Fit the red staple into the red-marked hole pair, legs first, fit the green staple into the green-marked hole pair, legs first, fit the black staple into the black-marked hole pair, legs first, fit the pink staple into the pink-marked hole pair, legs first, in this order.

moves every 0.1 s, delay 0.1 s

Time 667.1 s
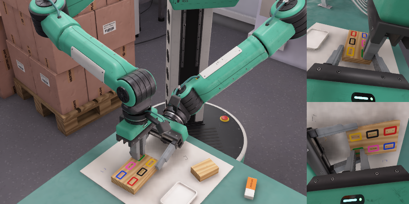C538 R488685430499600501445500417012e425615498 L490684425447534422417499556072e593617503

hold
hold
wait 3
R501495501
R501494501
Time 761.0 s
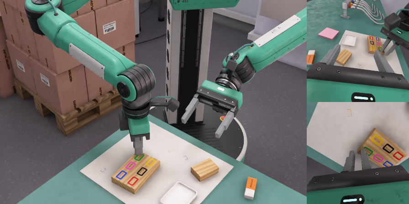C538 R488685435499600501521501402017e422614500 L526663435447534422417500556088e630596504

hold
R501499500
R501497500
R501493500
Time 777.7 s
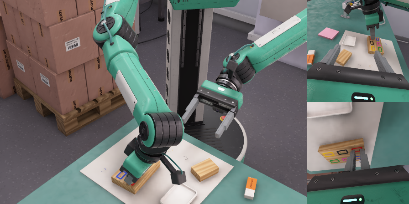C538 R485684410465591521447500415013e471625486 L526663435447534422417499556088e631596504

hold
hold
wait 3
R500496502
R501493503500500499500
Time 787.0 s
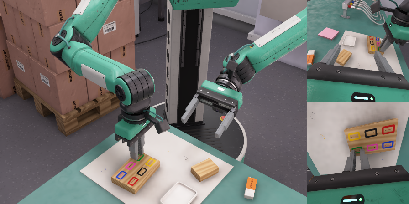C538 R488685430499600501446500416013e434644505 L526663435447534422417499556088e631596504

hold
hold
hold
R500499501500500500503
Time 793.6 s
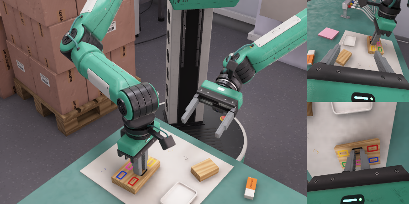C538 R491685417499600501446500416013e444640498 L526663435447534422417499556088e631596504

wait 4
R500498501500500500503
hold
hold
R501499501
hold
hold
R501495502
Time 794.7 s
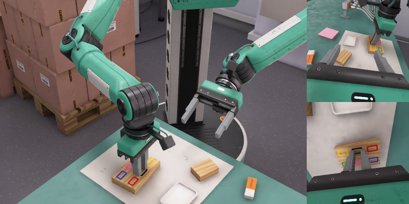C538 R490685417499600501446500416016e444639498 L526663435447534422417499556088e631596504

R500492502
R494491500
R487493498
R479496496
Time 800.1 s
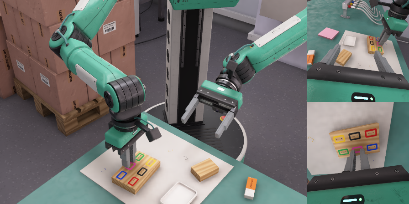C538 R483684422499600501446501416013e435640502 L526663435447534422417499556088e631596504

R500501501
R500501501
R501501501
hold
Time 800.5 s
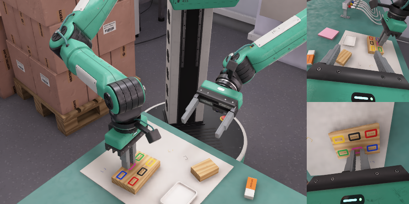C538 R483685422500600501446501416013e435640502 L526663435447534422417499556088e631596504

hold
hold
R500499502500500500503
hold
hold
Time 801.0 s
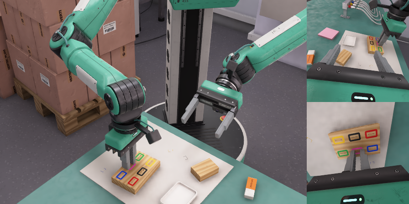C538 R483685422500600501446501416013e435640502 L526663435447534422417499556088e631596504

R501498501
hold
hold
hold
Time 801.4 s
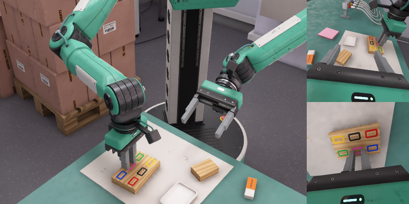C538 R483685422500600501446501416016e435640502 L526663435447534422417499556088e631596504

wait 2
R501495501
R501490501500500500540e504500498
R501483501500500500540
R501478502500499500536
R500468501
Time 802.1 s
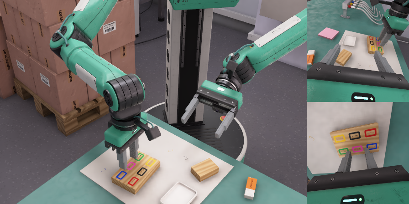C538 R483682422500600501446501416045e436640501 L526663435447534422417499556088e631596504

R500459501e498480491
R501454501e494470489
R501455502e492466490
R501463502e493467491
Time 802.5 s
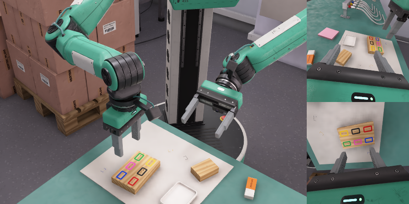C538 R483669422500600501447501415060e433631499 L526663435447534422417499556088e631596504

R501472502e495474494
R501485501e499486496
hold
hold
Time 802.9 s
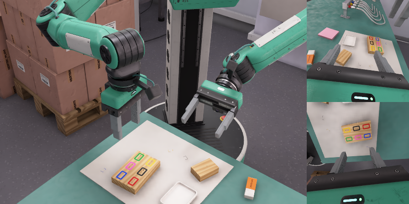C538 R483655422499600501447501415060e430621496 L526663435447534422417500556088e631596504

hold
hold
hold
hold
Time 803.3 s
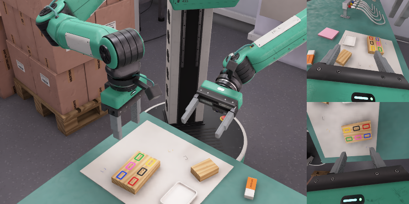C538 R483655422500600501447501415060e430621496 L526663435447534422417499556088e631596504

hold
hold
hold
hold
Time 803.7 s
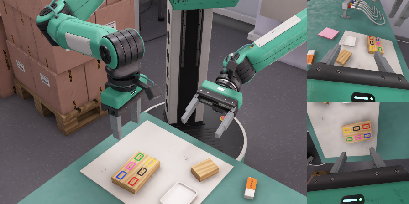C538 R483655422500600501447501415060e430621496 L526663435447534422417499556088e631596504

done
